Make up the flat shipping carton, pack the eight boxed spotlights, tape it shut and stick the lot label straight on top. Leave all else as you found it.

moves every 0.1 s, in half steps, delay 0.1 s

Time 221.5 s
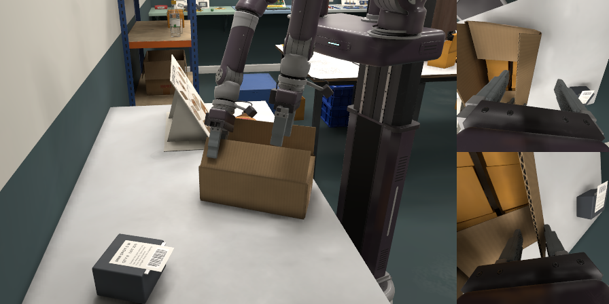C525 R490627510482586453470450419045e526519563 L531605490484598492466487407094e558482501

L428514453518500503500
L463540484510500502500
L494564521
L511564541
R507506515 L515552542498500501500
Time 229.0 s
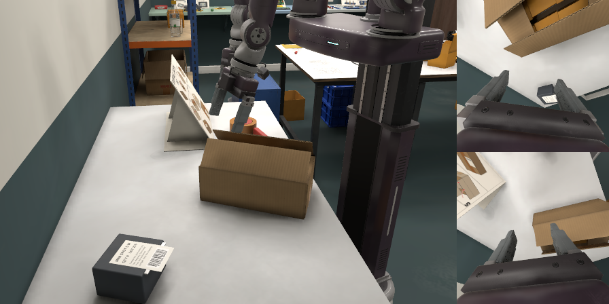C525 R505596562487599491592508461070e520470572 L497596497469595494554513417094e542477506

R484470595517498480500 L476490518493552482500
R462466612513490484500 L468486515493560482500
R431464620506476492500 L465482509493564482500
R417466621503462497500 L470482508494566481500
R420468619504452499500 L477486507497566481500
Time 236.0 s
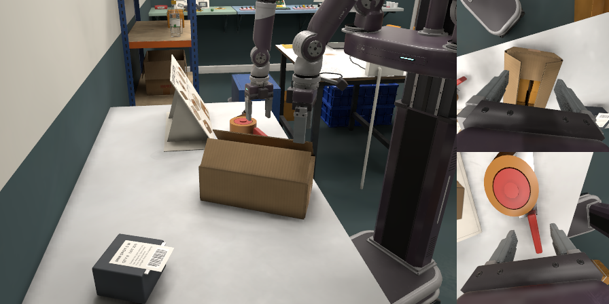C525 R529639612501600500594499535056e544511612 L549607502500600500467500405094e594498514

R503572503
R504562502
R504552499500500503460
R504532499500500503460
R503510500501500502473
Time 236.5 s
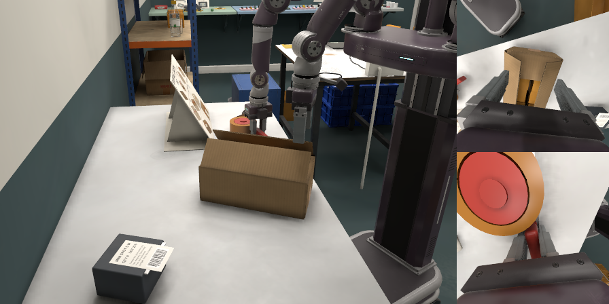C525 R529656613500600500594500535026e541530613 L549607502500600500467500406094e595498514

hold
R503508500500500500500
hold
hold
hold
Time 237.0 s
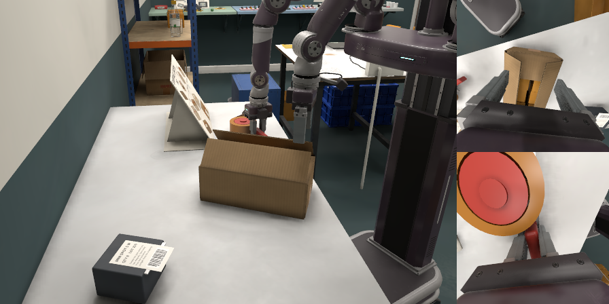C525 R529656613500600500594500535026e541530613 L549607502500600500467500406094e594498514

R504502499500504500500
R503470495500528500500
R502434490500552500500
R497410481501562502500
R499408474501564502500
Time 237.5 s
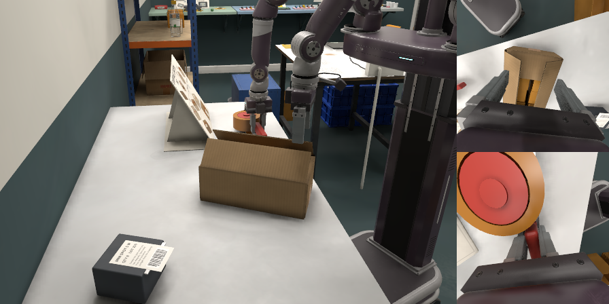C525 R528648611501600500600499510026e542524612 L548607503500600500467500406094e594498514

R497412466501564502500
R495418460500564500500
R494422453500564500500
R493422448500564500500
R494424447500562500500
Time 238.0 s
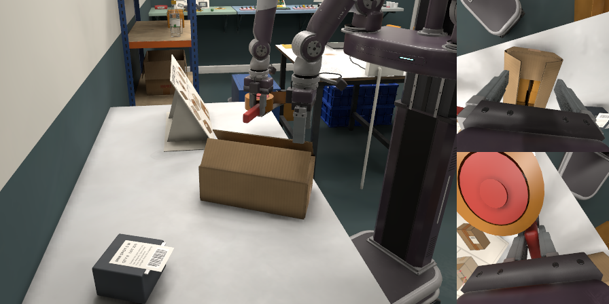C525 R527626601500600500586500450026e546504604 L549607502500600500467500406094e594498514

R494426444500564500500
R493428443500564500500
R493426443500564500500
R494428444500564500500
R494426444500564500500
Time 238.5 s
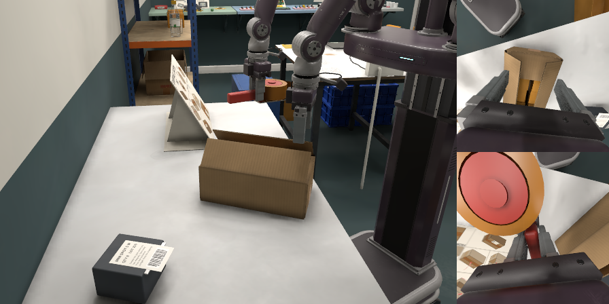C525 R525607586500600500541500409026e555489595 L549607502500600500467500406094e594498514

R494424447500562500500
R496428453500558500500
R498452470500536500500
R502480490500512497500
hold
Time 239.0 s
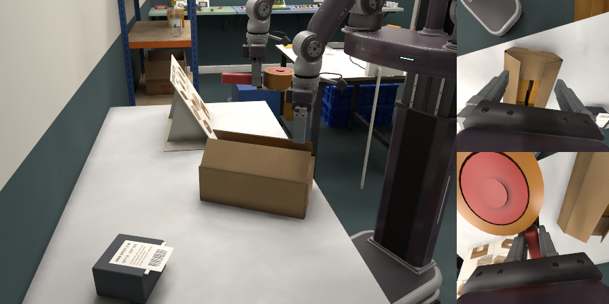C525 R523592575499600500496500400026e562480591 L549607502500600500467500406094e594498514

hold
R441472477488506526500
R383448453478510551500
R369436446473508560500
R375432444471504564500 L500504500
